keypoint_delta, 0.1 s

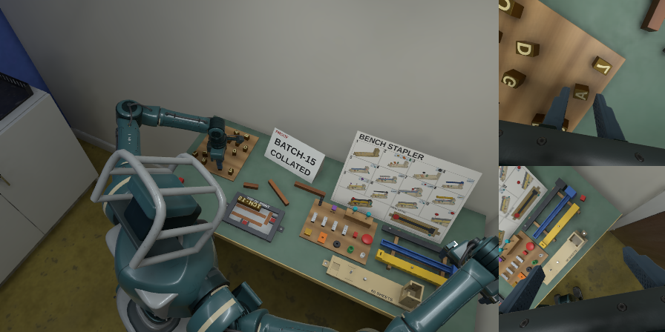R 512 819 274, 25 96 14, 48 0 -88, 110. L -110 1149 854, 1 100 0, -12 0 -99, 34. Base. Camera 1203, 1 81 59, 100 -1 0

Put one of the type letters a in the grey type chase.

R500501500 L500501500500500499500500499 B500500500
